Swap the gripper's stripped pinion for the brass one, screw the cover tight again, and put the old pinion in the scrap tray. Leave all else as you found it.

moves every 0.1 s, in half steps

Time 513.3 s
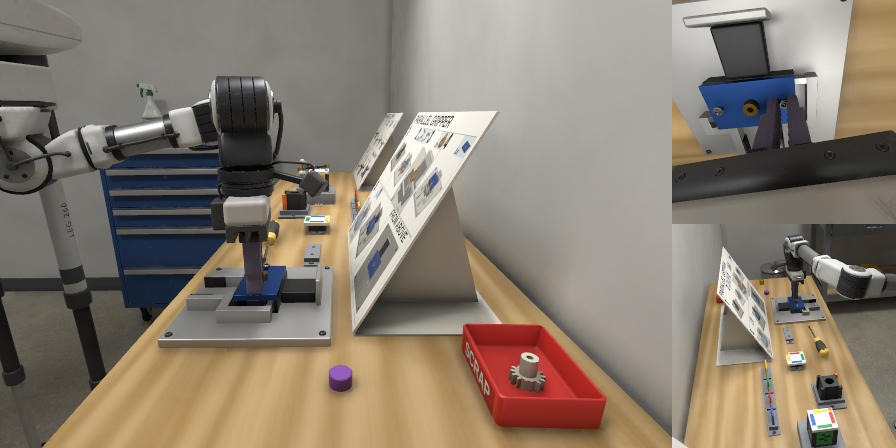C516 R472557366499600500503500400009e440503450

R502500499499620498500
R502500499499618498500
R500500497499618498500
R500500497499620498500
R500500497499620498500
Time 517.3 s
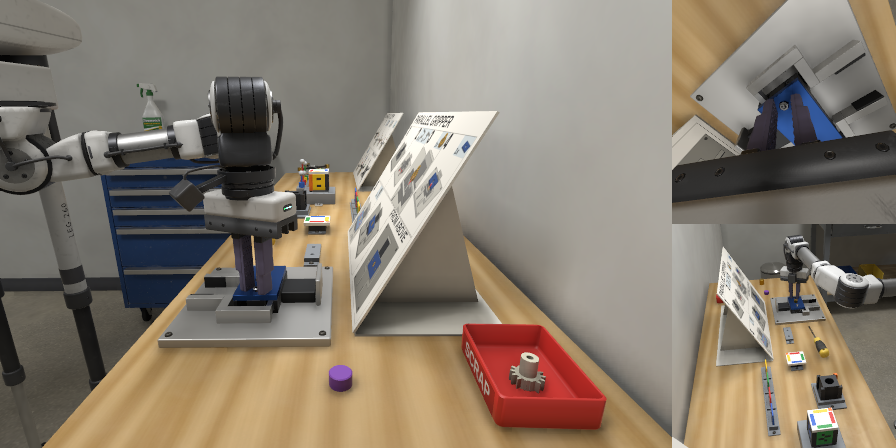C516 R472557366500600500405500531017e441510450

R500500500498382501500
R500500500501382502500
R500500500501380502500
R499500498498380501500
R500500500498380501500e498494501
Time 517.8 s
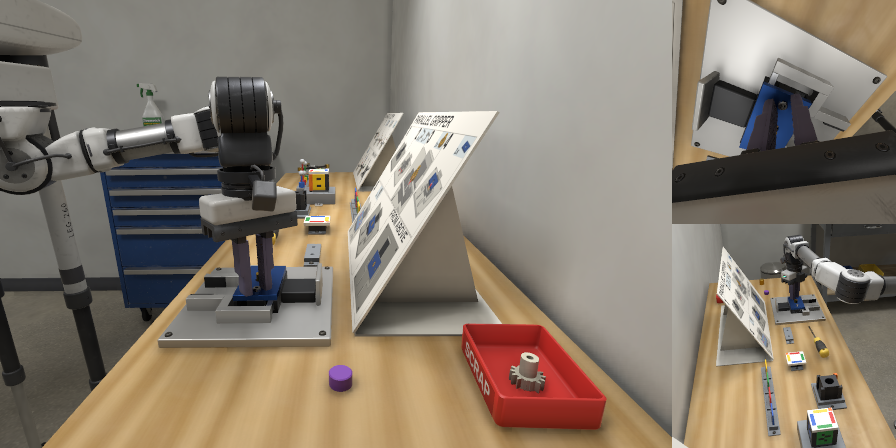C516 R472557365500600500428500430017e440506450

R500500500500380500500
R500500500500382500500
R500500500498382501500
R500500500498380501500
R499500498500380503500
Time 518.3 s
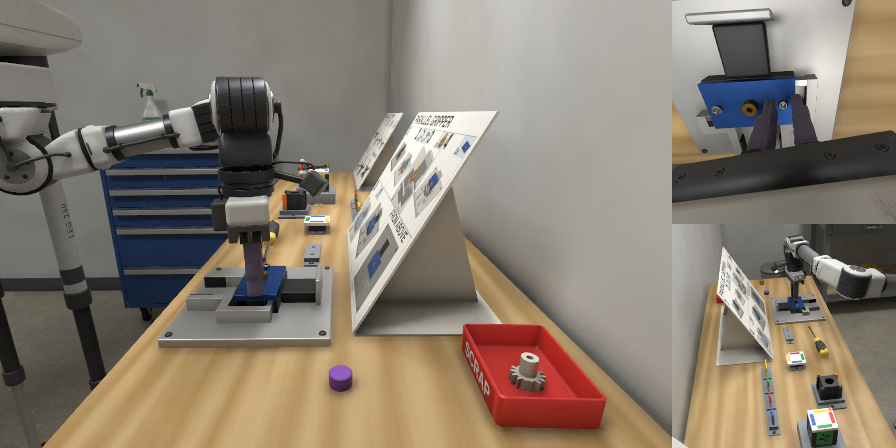C516 R472557365500600500518500402017e440502450

R500500500501380502500e497486500
R500500500500380500500
R500500500500382500500
R500500500498382501500
R502500499498398501500
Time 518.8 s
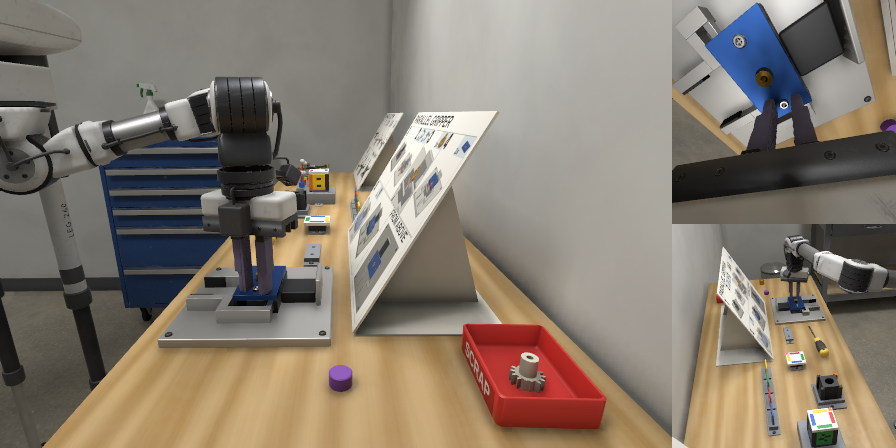C516 R472557366500600500595500470017e439497450

R500500500500442500500
hold
hold
hold
R500500500498500501483
hold
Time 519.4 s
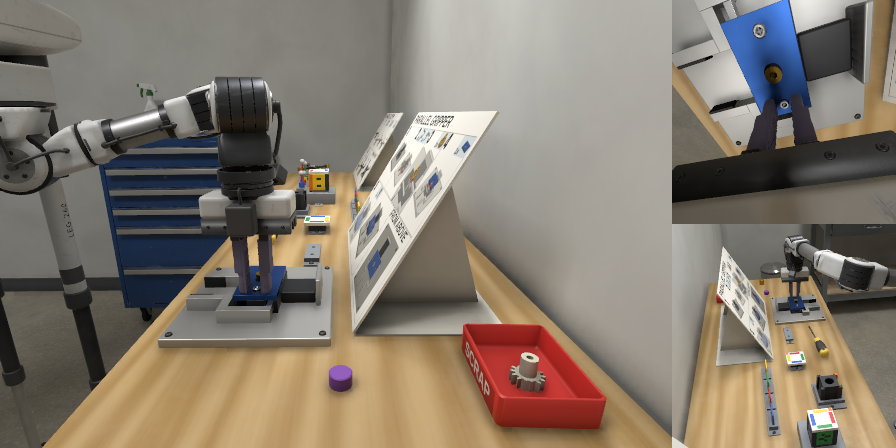C516 R472557366500600499600500495017e438496450

hold
hold
hold
hold
R499500498501518502500
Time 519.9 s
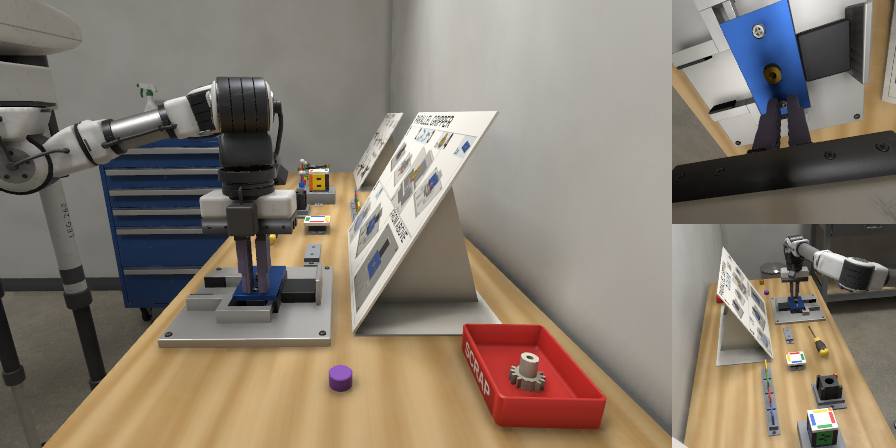C516 R472557366500600499600500494009e438496450

R499500498502564499500
R499500498502602499500
R500500500500618500500
R500500500500618500500e505528503
R500500500499618498500
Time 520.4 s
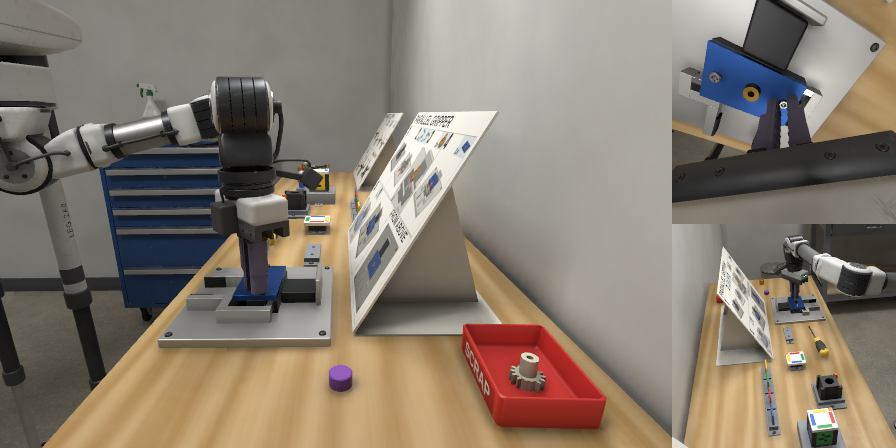C516 R472557366500600500563501422009e439500450

R500500500499620498500
R502500499499620498500
R502500499499620498500
R502500499499620498500
R500500497499620498500
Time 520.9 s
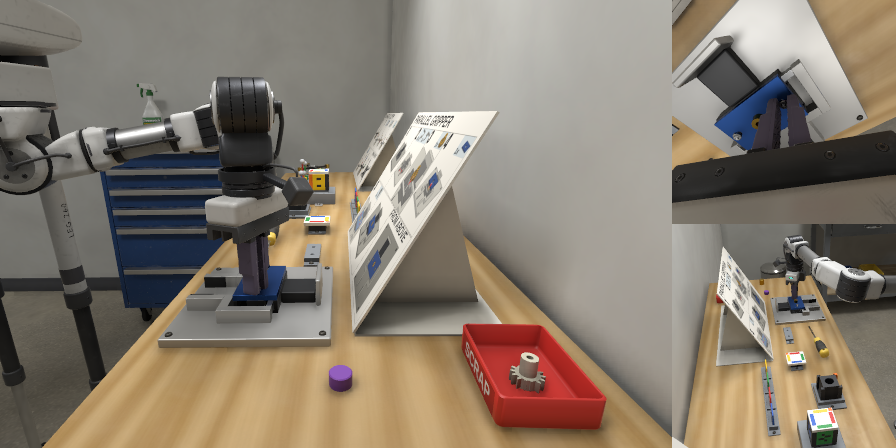C516 R472557366499600500450500413009e440505450

R500500497499618498500
R500500497499620498500
R500500497499620498500
R500500497499620498500
R499500498499620498500
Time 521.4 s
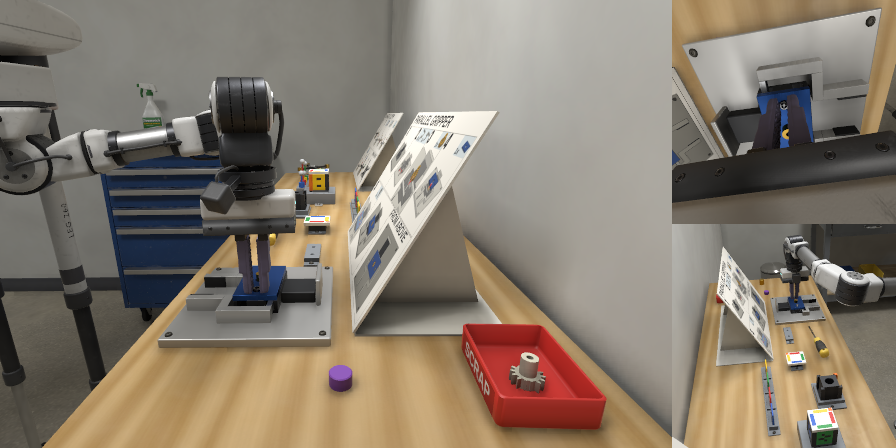C516 R472557366500600500400500503010e441508450

R499500498500620500500e503518497
R500500500502620499500
R500500500502622499500
R500500500500620500500
R500500500500620500500
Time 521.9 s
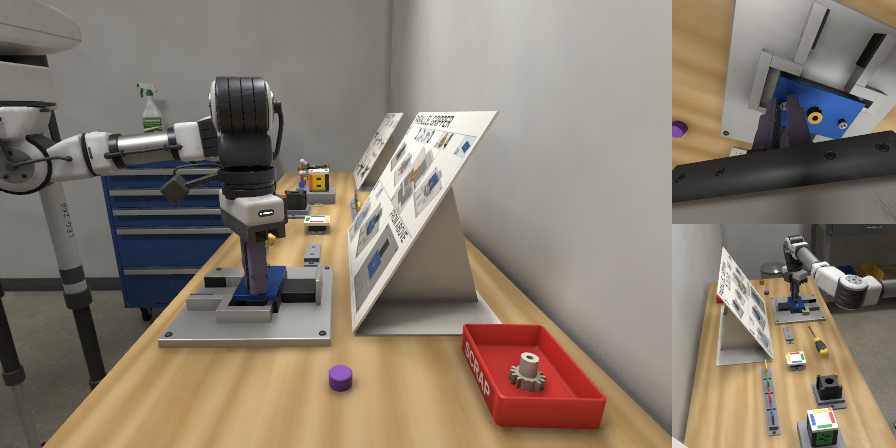C516 R472557365499600500456500590010e441511449

R500500500500620497500
R502500499500622497500
R502500499500620500500
R500500500500620500500
R499500498499620498500
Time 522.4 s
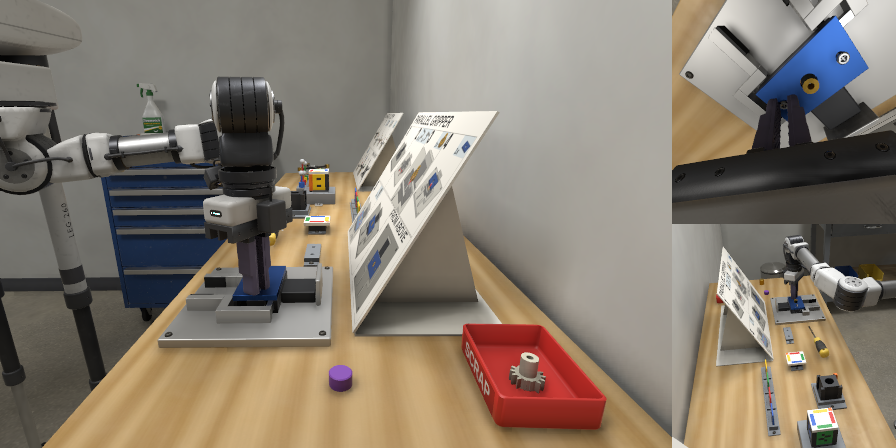C516 R472557366500600500551500586010e441512449

R499500498500604497500e502514499
R499500498502558499500
R499500498500520500500
hold
hold
R499500498500500500510
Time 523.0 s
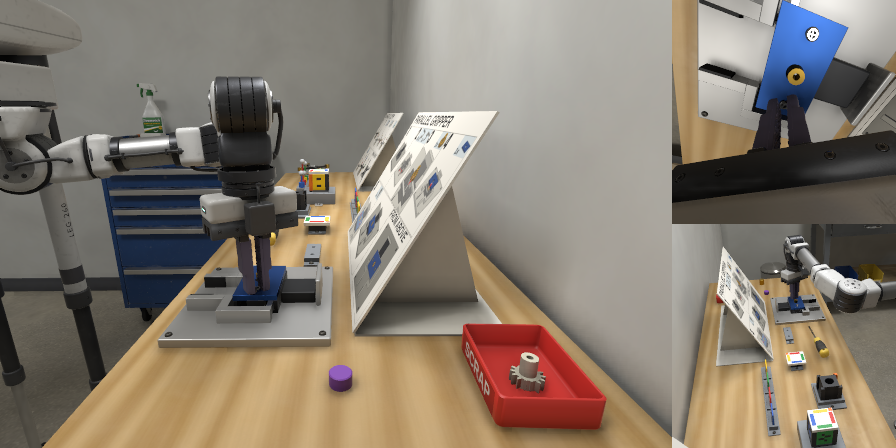C516 R472557366500600500585500553009e442514449

R499500498500498500508
hold
R500502500
R501502502498482501500
R501500502498438501500
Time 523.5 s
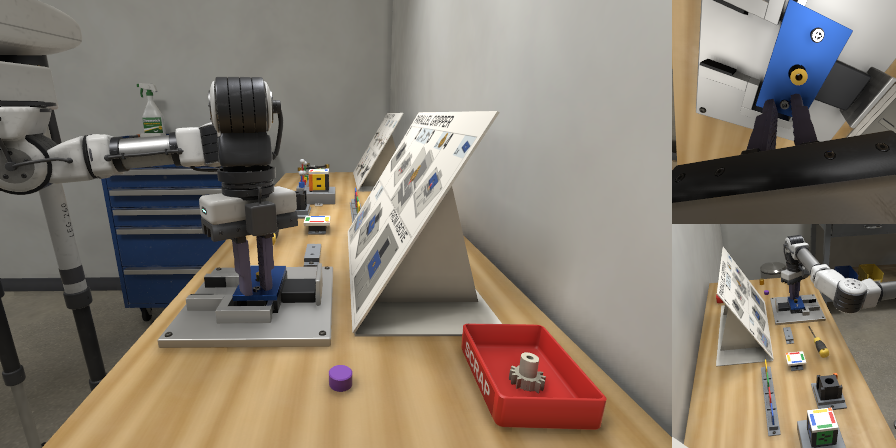C516 R472557365500600499579500562017e442514449

R500500500501398502500
R500500500501382502500
R500500500498380501500
R500500500498380501500
R500500500500382503500
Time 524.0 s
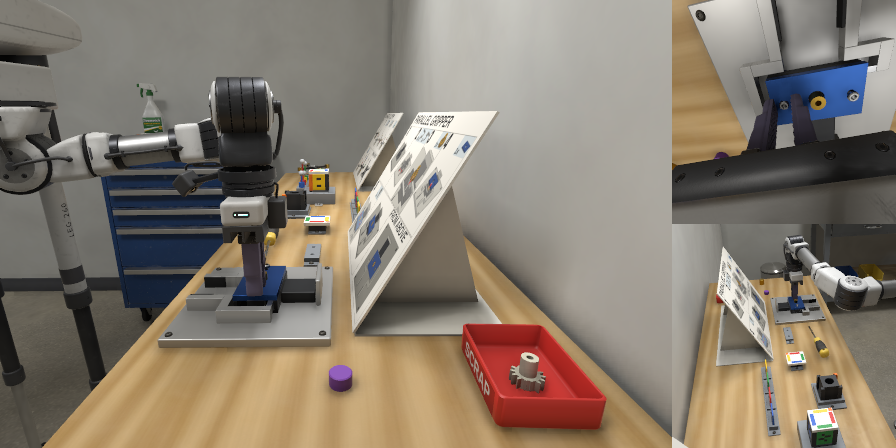C516 R472557366500600500484500599017e441512450

R499500498500382503500
R500500500500380500500e500498500
R500500500500380500500
R500500500500380500500
R500500500498380501500
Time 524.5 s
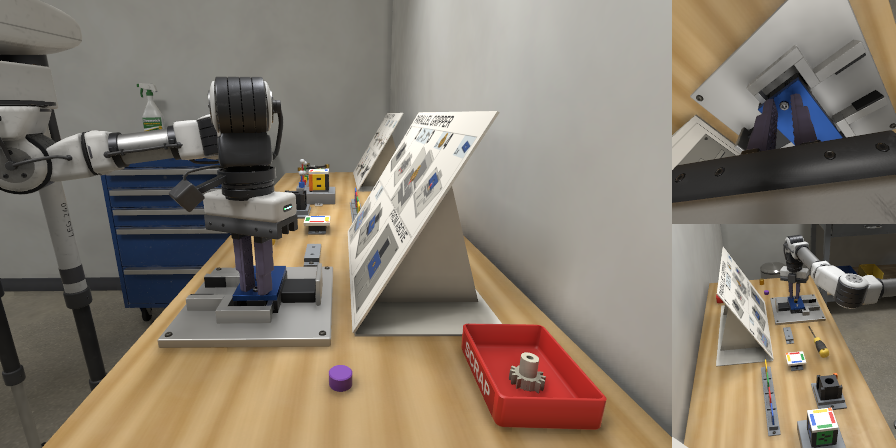C516 R472557365500600500409500542017e441510449

R500500500498380501500
R500500500498382501500
R499500498500382500500
R500500500501380502500
R500500500500380503500
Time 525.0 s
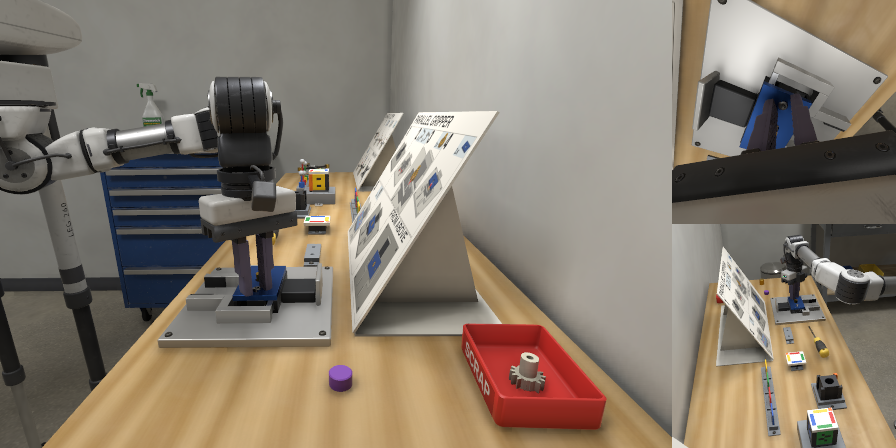C516 R472557365500600501428500430017e441506450

R500500500498380501500
R500500500500380500500e497490503
R500500500500382500500
R500500500498382501500
R500500500498380501500
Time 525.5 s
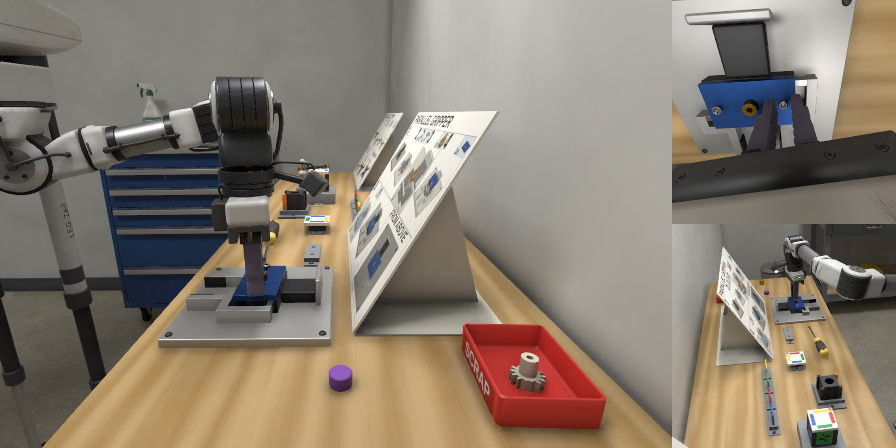C516 R472557365500600500528500404017e440503450

R500500500500380500500
R499500498501380502500
R499500498500382503500e497488500
R500500500498382501500
R500500500500398500500
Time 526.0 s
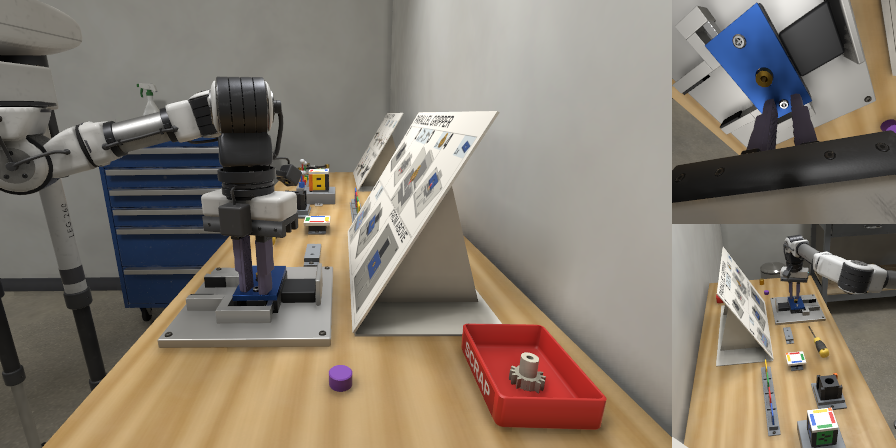C516 R472557366500600500598500479017e439498450

R500500500500442500500
hold
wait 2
R500500500500500500483
hold
hold
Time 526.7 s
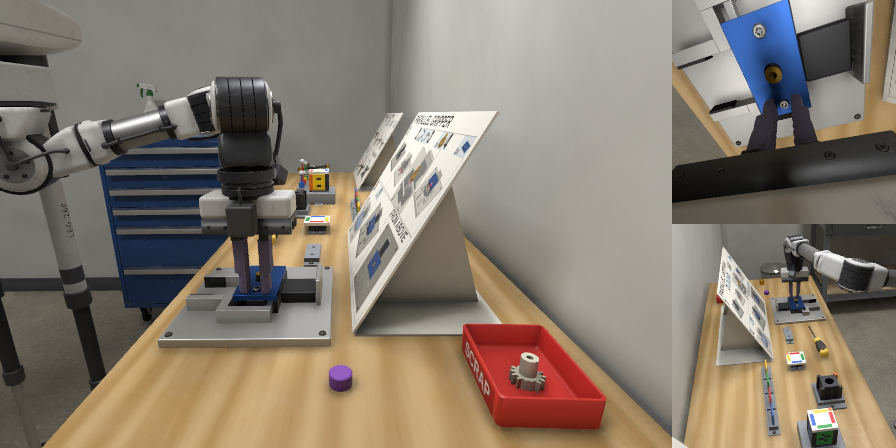C516 R472557366500600500600500495016e439497450

hold
hold
hold
R499500498500518500500
R499500498500564500500
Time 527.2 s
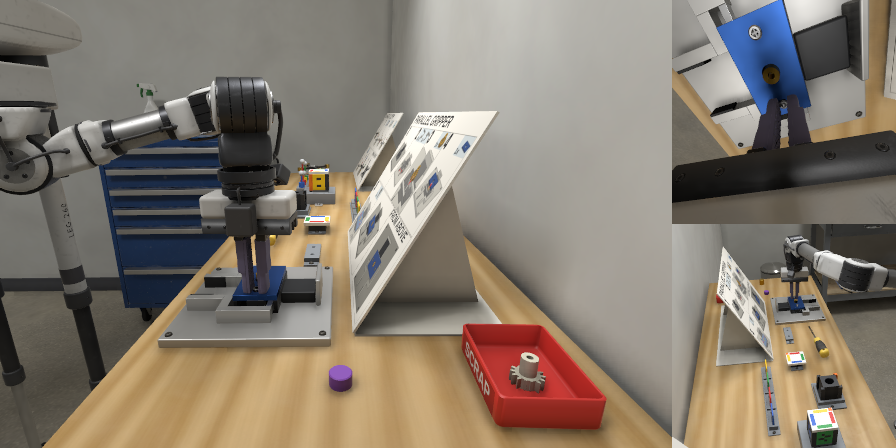C516 R472557365500600500600500491010e439497450

R499500498500602500500
R498500501502618499500
R500500500502620499500
R501500502500620500500
R500500500499620498500e506526500
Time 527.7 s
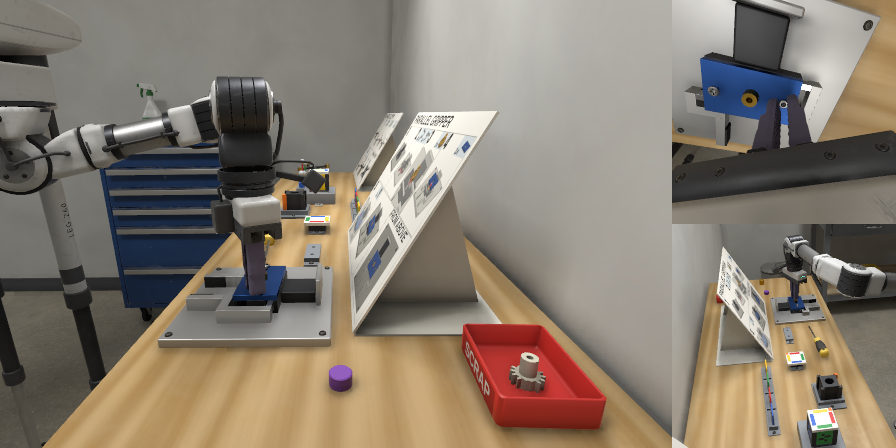C516 R472557366499600500545501411010e440501450

R502500499499620498500
R502500499500620497500
R502500499499620498500
R499500498499622498500
R499500498500622500500
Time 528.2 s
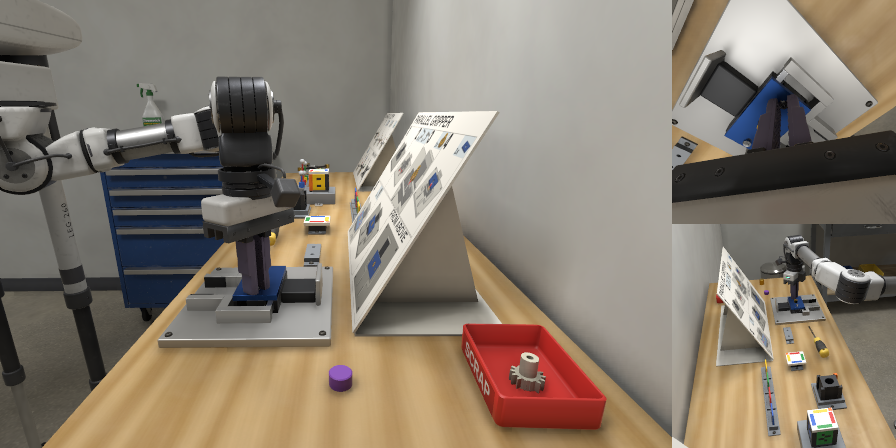C516 R472557366500600500433500426010e440506450

R499500498500620500500
R500500497500620500500
R499500498499622498500
R499500498499622498500
R498502501500620500500
